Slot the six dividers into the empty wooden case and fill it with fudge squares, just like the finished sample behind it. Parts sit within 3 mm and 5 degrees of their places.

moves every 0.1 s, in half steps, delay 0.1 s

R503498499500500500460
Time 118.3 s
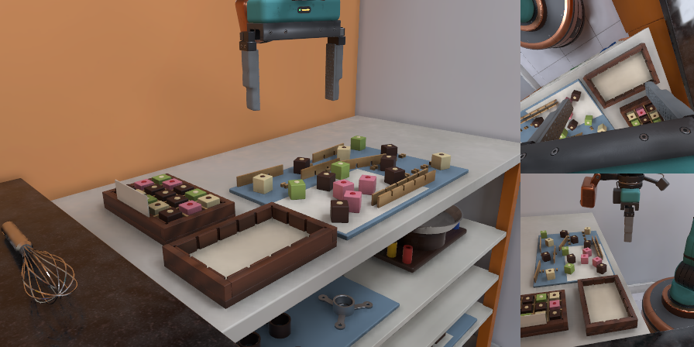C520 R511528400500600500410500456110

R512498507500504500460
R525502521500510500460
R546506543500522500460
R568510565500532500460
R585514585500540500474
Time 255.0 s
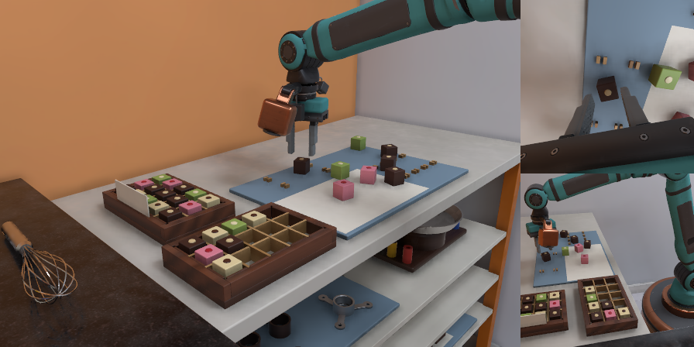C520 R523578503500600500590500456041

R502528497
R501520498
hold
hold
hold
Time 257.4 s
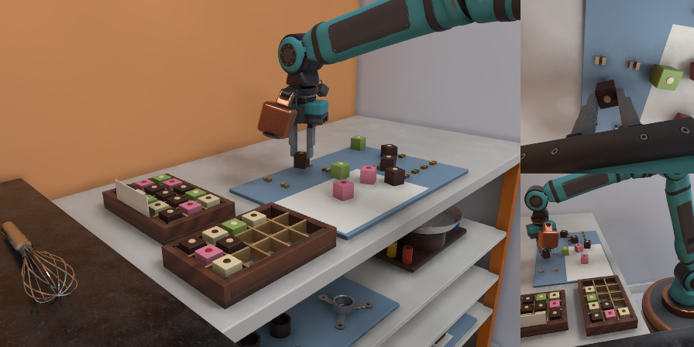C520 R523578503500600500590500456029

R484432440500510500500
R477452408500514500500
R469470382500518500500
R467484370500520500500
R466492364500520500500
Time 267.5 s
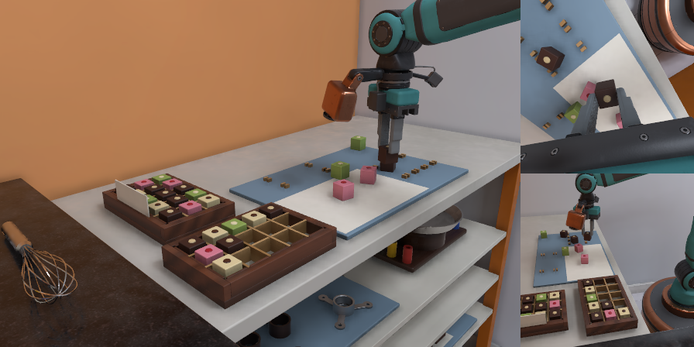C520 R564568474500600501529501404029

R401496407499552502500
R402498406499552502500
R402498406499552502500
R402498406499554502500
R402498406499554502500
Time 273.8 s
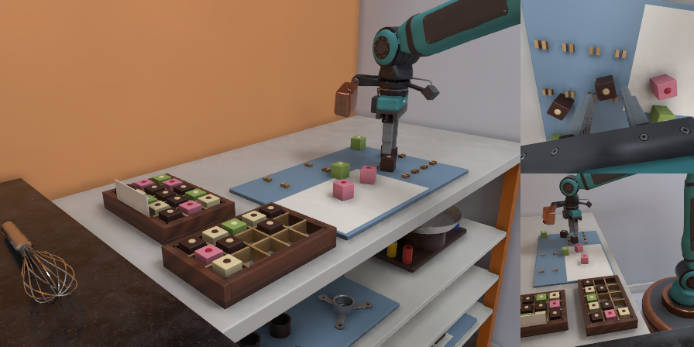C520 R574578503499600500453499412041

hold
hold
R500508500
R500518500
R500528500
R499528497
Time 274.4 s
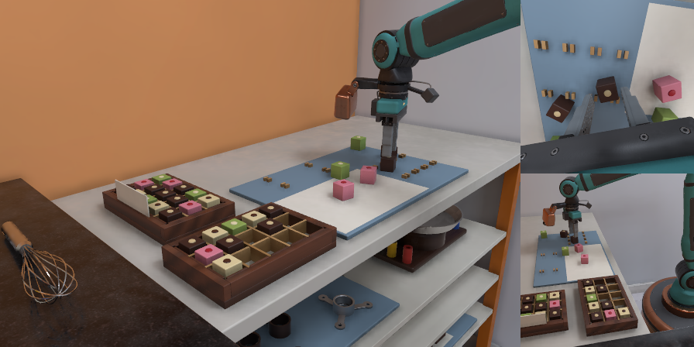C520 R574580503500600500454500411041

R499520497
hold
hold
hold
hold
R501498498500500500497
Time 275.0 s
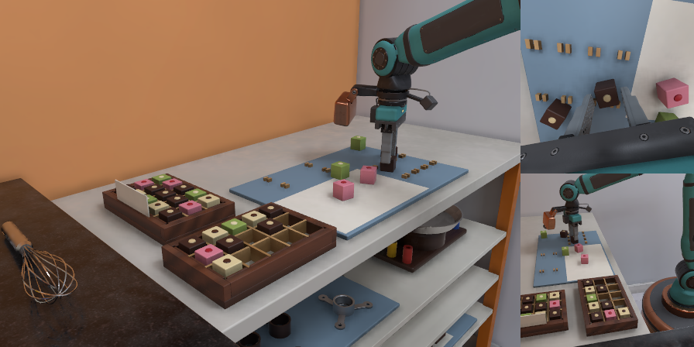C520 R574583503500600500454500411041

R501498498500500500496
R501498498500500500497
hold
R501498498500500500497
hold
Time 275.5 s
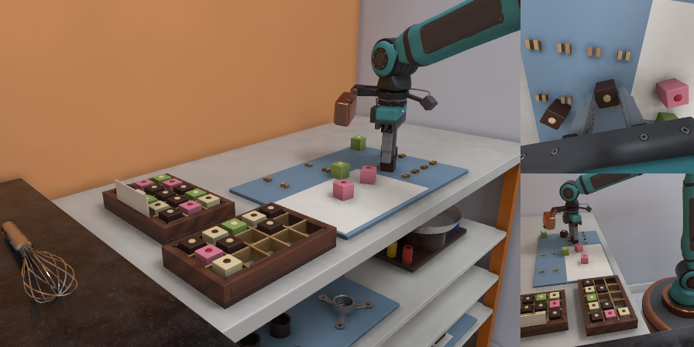C520 R574583503500600500454500411035

R501498498502500501497
hold
hold
R501498498500500500497
hold
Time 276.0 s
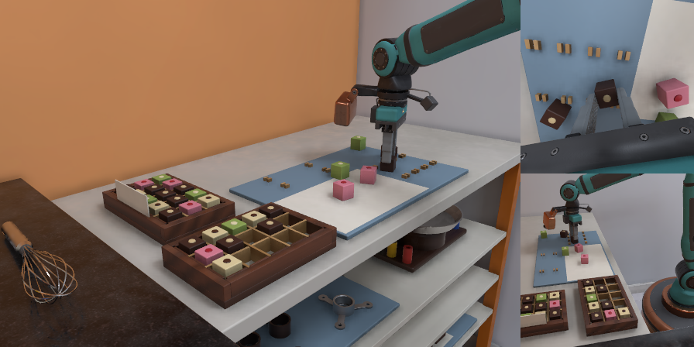C520 R574583503500600500454500411029

hold
R501494498
R501486498
R501466498
R501442498
R494426490500496500500
R480420474500488500500
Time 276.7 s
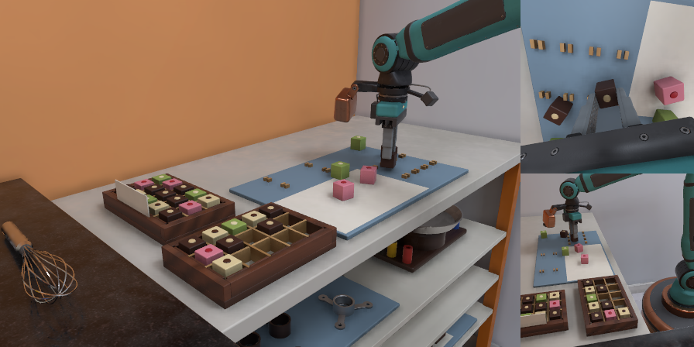C520 R574580503500600500454500411029

R460432449500478500500
R436450423500470500500
R420470402500462500500
R410484392500460500500
R409492386500458500500
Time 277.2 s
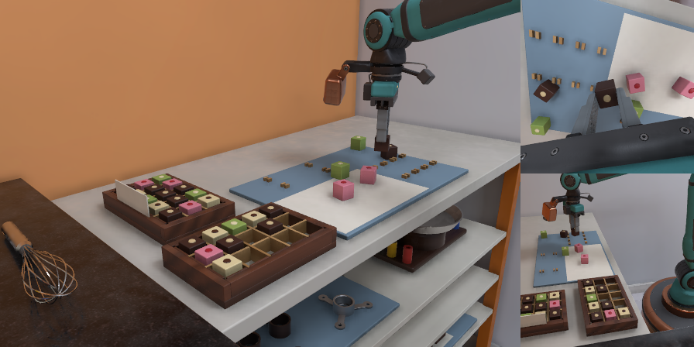C520 R565568494500600500467500406029

R407498385500458500500
R407500385499458502500
R407498385499458502500
R407498385499458502500
R407498385499456502500
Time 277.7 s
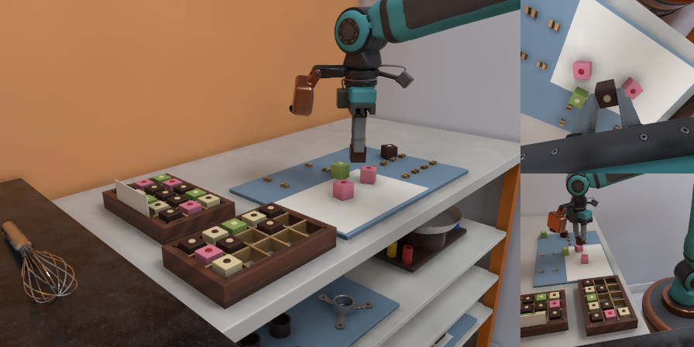C520 R547567472500600501494501400029

R407498385499456502500
R407498385499458502500
R407498385499458502500
R408498384499458502500
R408498384498458499500
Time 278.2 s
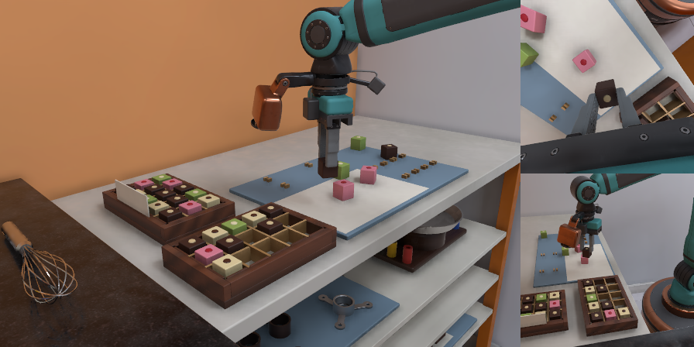C520 R528567450500600501523501403029

R407498385498458499500
R407500385497458501500
R407500385499458502500
R409502386499458502500
R411508390499458502500
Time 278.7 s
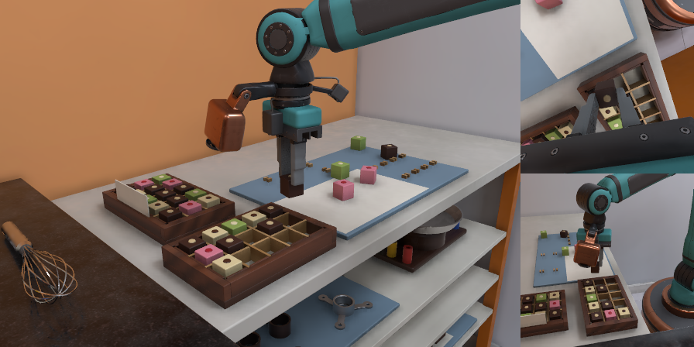C520 R510567428500600500550500413029

R423520406499464502500
R442530429499476502500
R465530454
R482522475
hold
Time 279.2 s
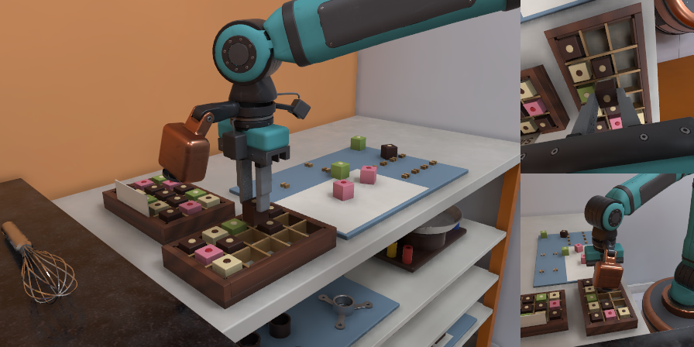C520 R495571412500600501567501426029

R500502496500498500500
hold
hold
hold
hold
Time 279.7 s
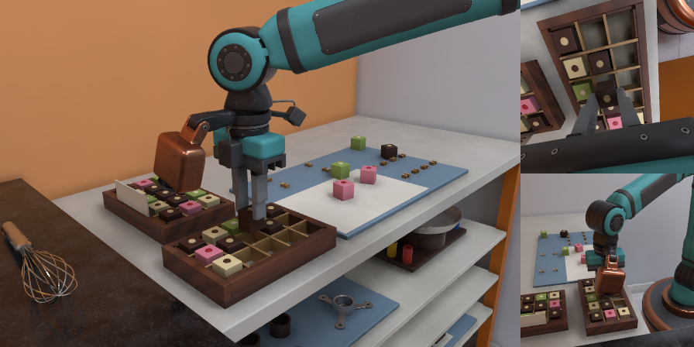C520 R494573410500600500568500427029

hold
R504496500
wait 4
R503516499
R503536499
R503554499
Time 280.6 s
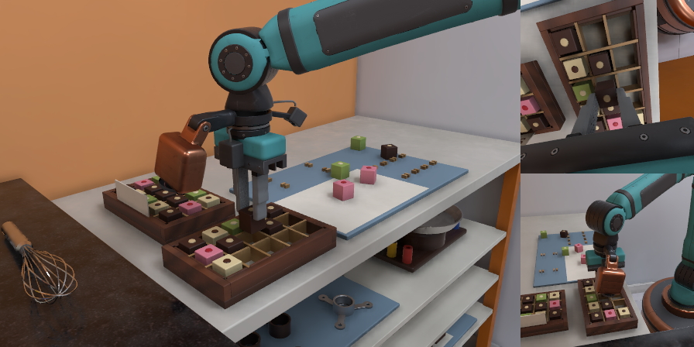C520 R495574410500600500568500427029

R503554499
R503540499
hold
hold
hold
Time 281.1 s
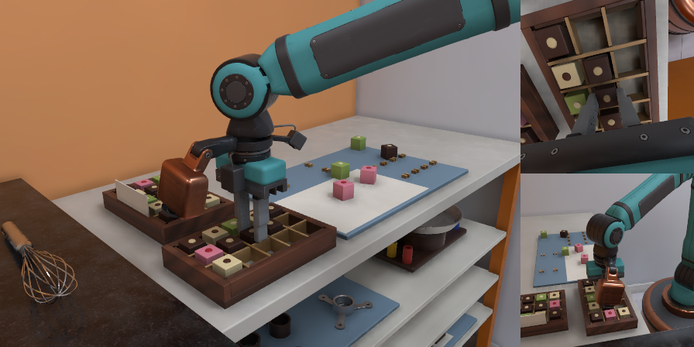C520 R495583410500600500568500427029

hold
R503498499500500500505
hold
R503494499
R501480498
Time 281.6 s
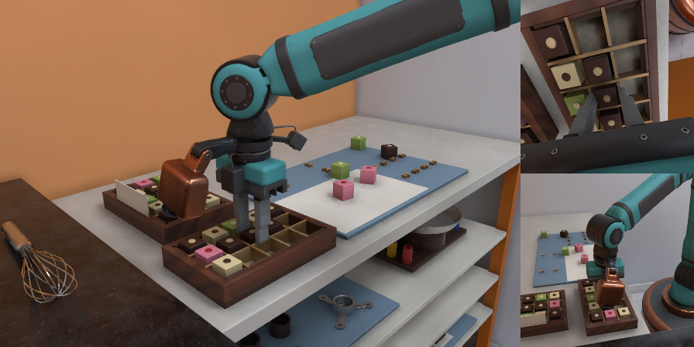C520 R495583410500600500568500427034

R503464502
R514448513499502502500
R528440531499504502500
R551446555500508500500
R570460578500508500500
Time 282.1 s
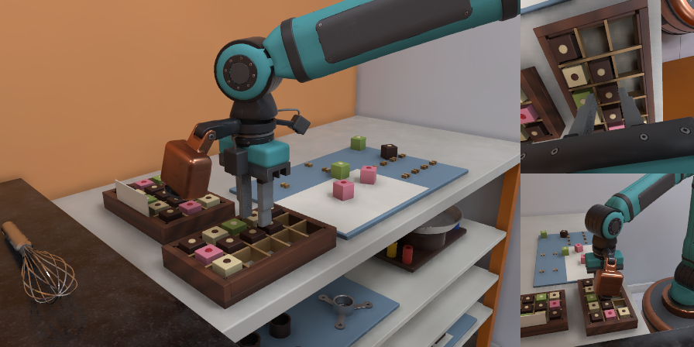C520 R497575413500600500567500426034

R582476594500510500500
R586488602500510500500
R590494604500510500500
R592496605501510498500
R592498605501510498500
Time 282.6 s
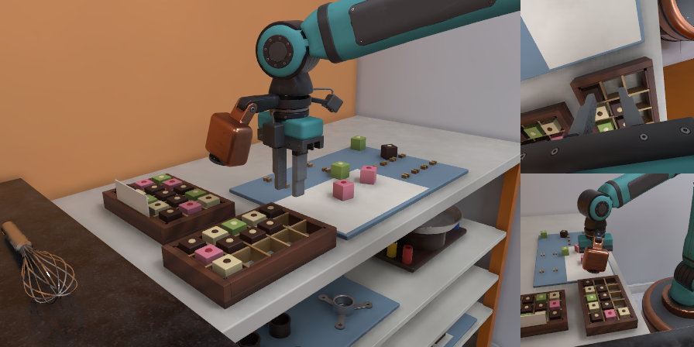C520 R512572431499600499562500422034

R592498605503510499500
R592498605502510501500
R590500604502510501500
R588508600501510498500
R581518591501508498500
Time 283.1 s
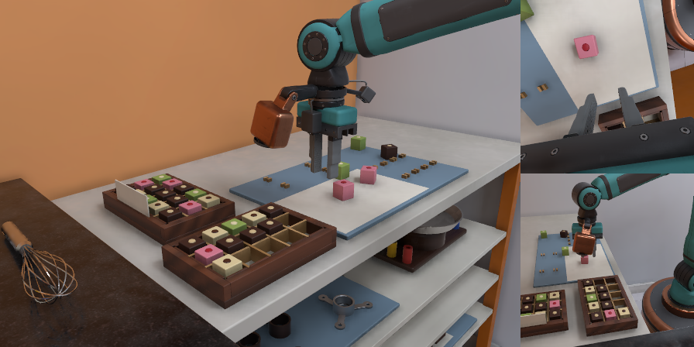C520 R530572451499600500557500418034

R564528572501506498500
R545534550
R524528526
R512516512
hold
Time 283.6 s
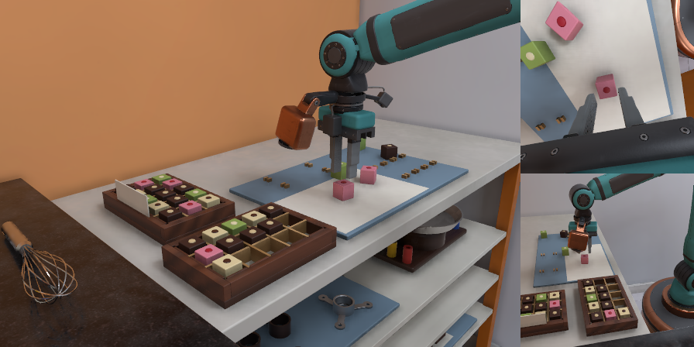C520 R540577463500600500554500416034

hold
hold
hold
R501508498500502500507
R501518498
R501528498
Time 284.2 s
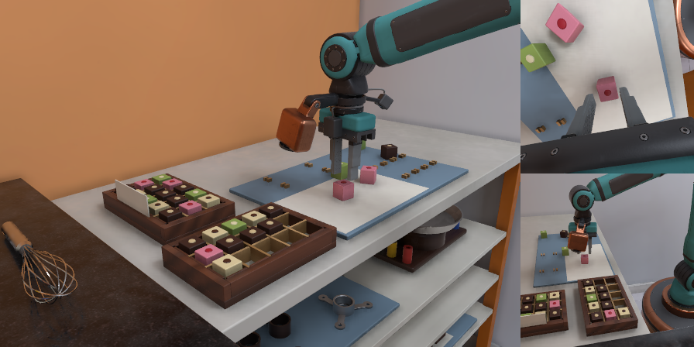C520 R540578463500600500554500416041

R501528498
R501520498
hold
R503502499
hold
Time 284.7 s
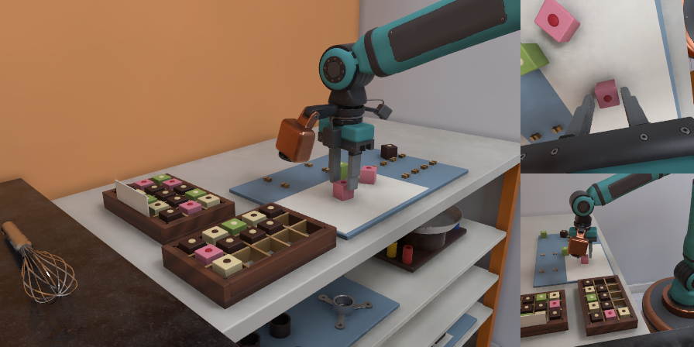C520 R540583463500600500553500415041

hold
R503498499500500500497
R501498498500500500496
hold
R501498498502500501497
hold
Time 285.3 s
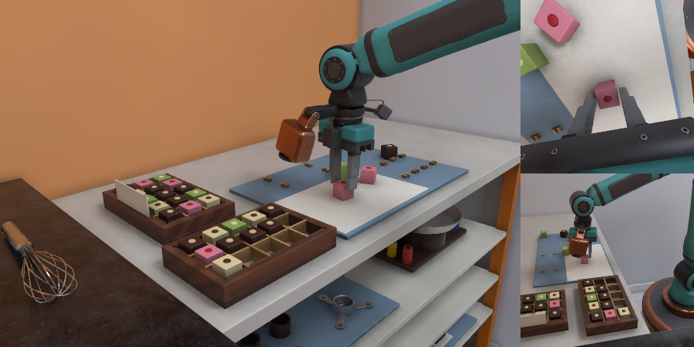C520 R540583463500600500553500415034

R503496499500500500497
hold
R503496499500500500497
hold
hold
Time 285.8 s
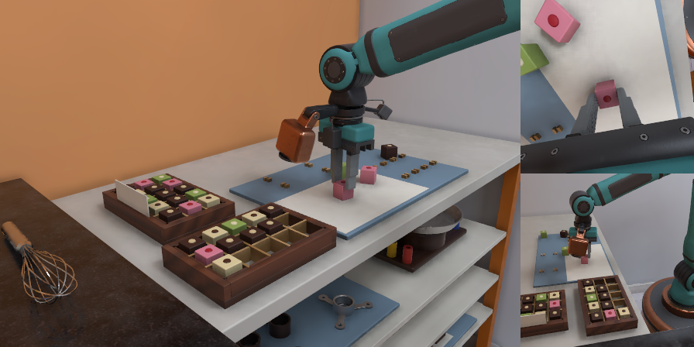C520 R540583463500600500553500415030

R501494498
R501486498
R501468498
R503442499
R495426493
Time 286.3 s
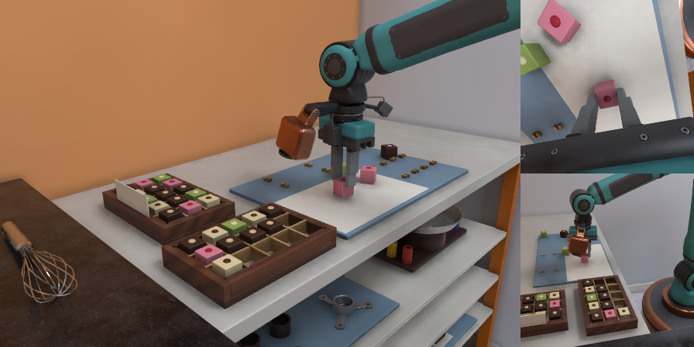C520 R540581463500600500553500415029

R485422478500496500500
R466436452500492500500
R447452427500488500500
R432470407500486500500
R423484397500486500500
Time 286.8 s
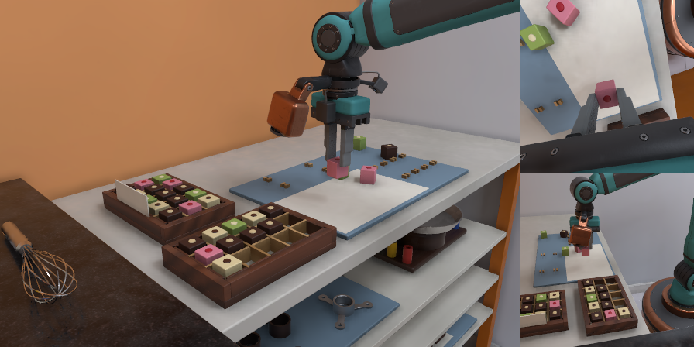C520 R535568456500600500557500418029

R419492392499486502500
R419496390499486502500
R420502391499486502500
R424510395499486502500
R436520411499488502500
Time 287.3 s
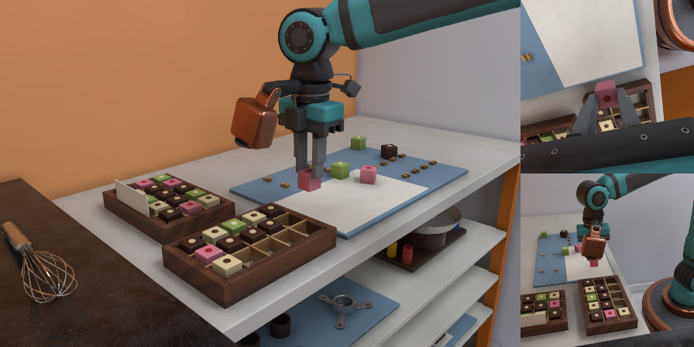C520 R519567436500600501564500424029

R452530435
R470530459
R487520479
hold
R500500496
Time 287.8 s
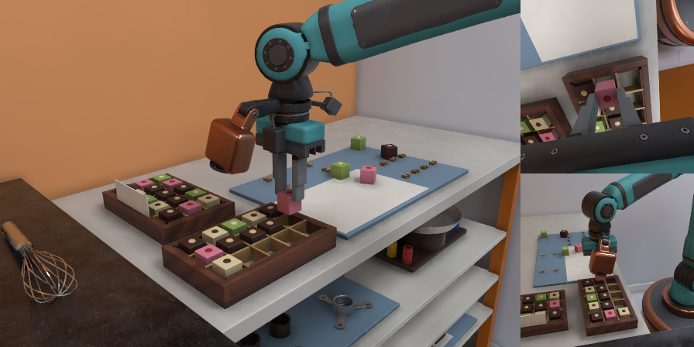C520 R510573425500600500568500426029

hold
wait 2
R503518499500498500500
R503538499
R503554499
R503554499
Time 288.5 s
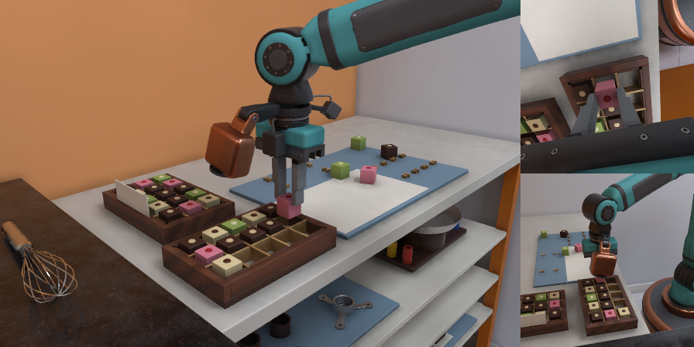C520 R510575425500600500568500427029

R503538499
R503520499
hold
hold
hold
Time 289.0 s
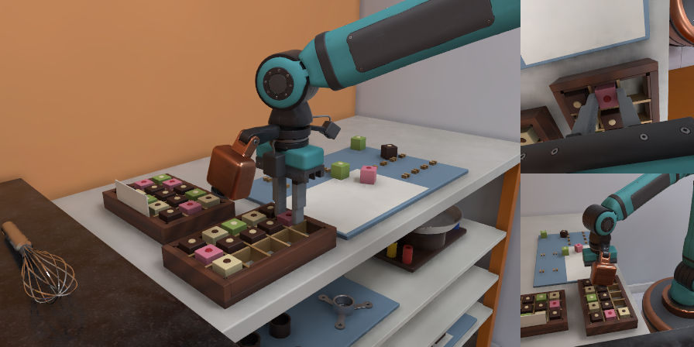C520 R510583425500600500568500427029

hold
R503498499500500500505
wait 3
R503488499
R503472499
R508454510500502500500
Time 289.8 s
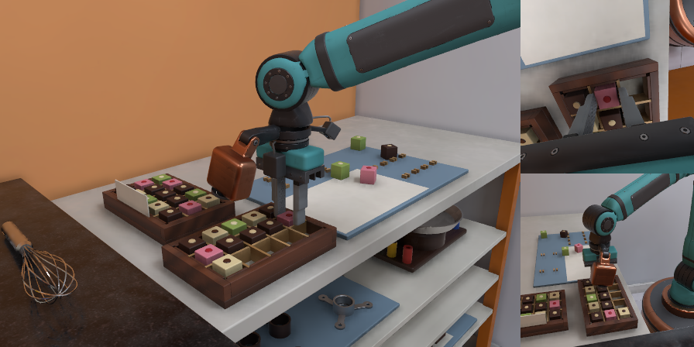C520 R510583425500600500568500427034

R520440526500504500500
R539442553500510500500
R558454583500514500500
R574470603500516500500
R581484615500516500500
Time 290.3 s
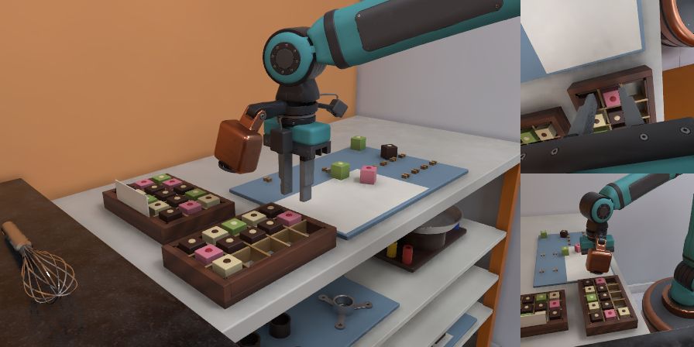C520 R515573431500600500565500424034

R585492619500518500500
R586496622500518500500
R586498622503518499500
R585498624503518499500
R586498622503518499500
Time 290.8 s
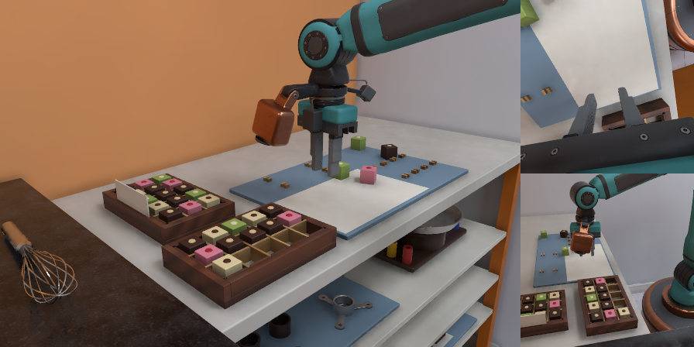C520 R531572454499600499556500417034

R585498624501518498500
R586498622501518498500
R588498623501518498500
R588498623503518499500
R588498623503518499500
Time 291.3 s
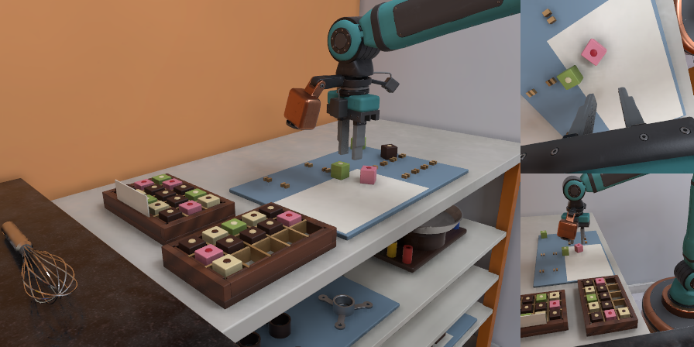C520 R547572478500600499545500411034

R586498622503518499500
R586500622501518498500
R585500624500518500500
R585500624500518500500
R584504621501518498500
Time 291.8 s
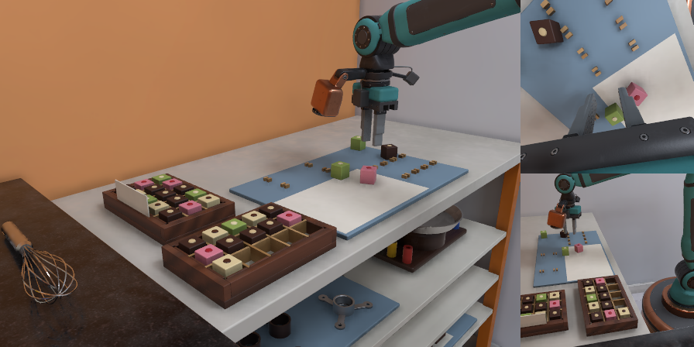C520 R564572502500600500534500406034

R583512616501518498500
R571522600501514498500
R552532574503510499500
R531534546
R516522521
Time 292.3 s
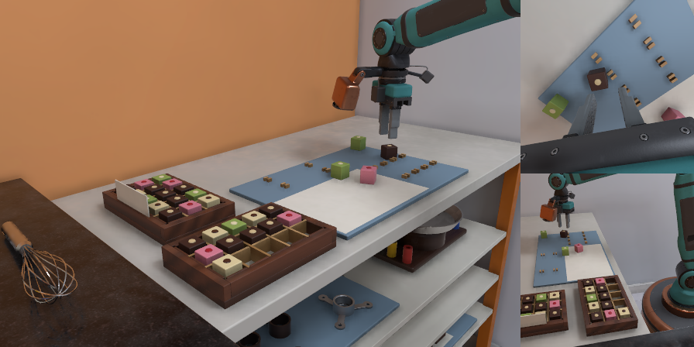C520 R579575523499600499524499403034

hold
R503502502
R501500498500500500500
hold
hold
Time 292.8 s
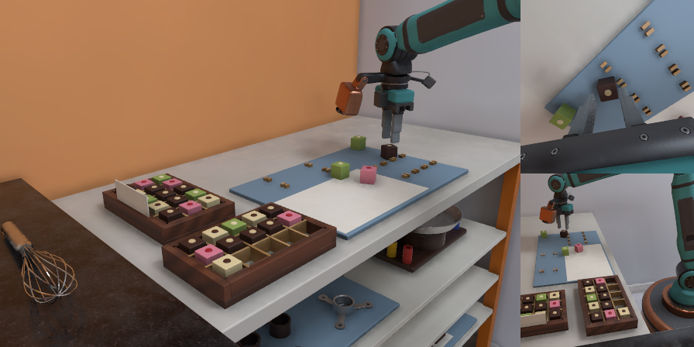C520 R581578526500600500523500403034

hold
hold
R499496497
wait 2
R499508497500500500507
R498520496500502500500
R499528497
R499528497
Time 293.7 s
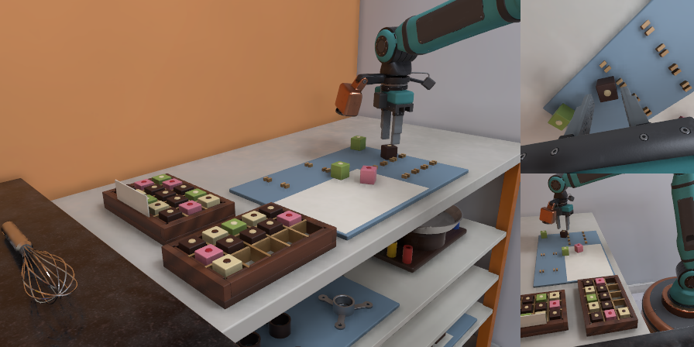C520 R581579526500600500523500403041

R501520498
hold
hold
hold
hold
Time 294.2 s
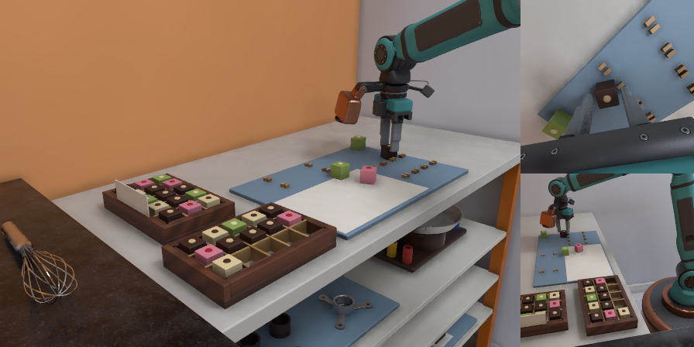C520 R580583526500600500522500402041

R499498497500500500497
R499496497500500500496
hold
R501496498500500500497
hold
R501498498500500500497
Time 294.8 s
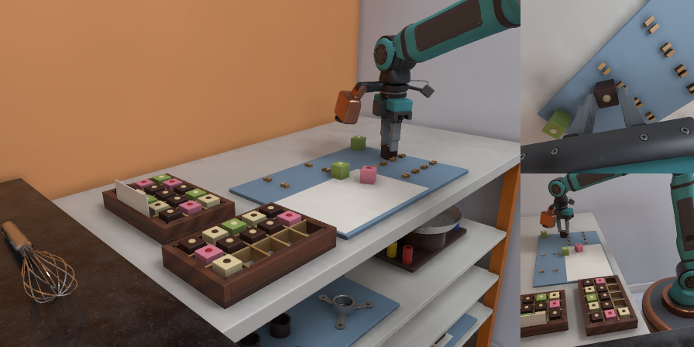C520 R580583526500600500522500402034

hold
R500498500500500500497
hold
hold
R501494498
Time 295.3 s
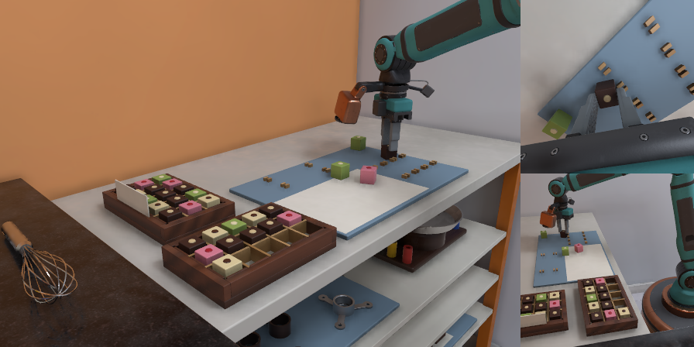C520 R580583526500600500522500402029

R501486498
R501468498502500501497
R501442498502500501496
R494424487502502501508
R483420469500508500500
R464434442500516500500
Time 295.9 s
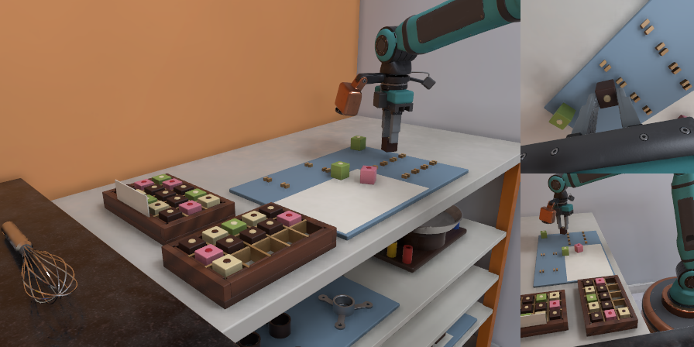C520 R580576525499600500522500402028

R447454413498522499500
R432472391500526500500
R426484378500528500500
R423492374500530500500
R423496374499530502500
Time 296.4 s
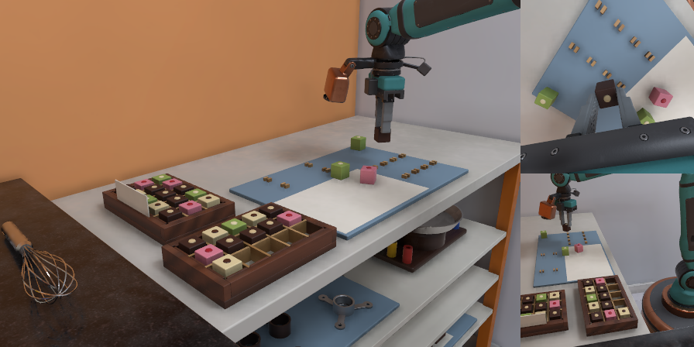C520 R570568510500600500508500400029

R423498374499530502500
R423498374499530502500
R423498374499530502500
R423498374499530502500
R423496374499530502500
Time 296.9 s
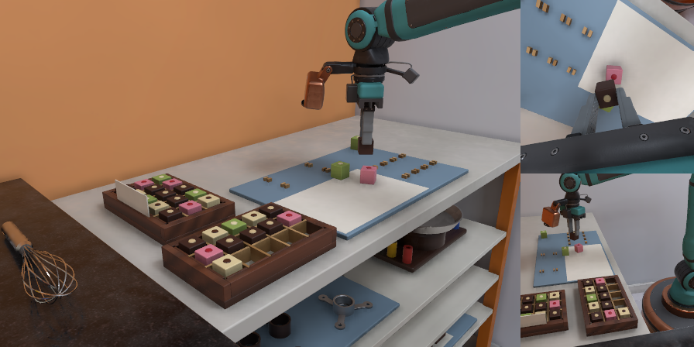C520 R555567486500600500488500401029

R423498374500530500500
R423496374500530500500
R423498374499530502500
R425498375499530502500
R425498375499532502500
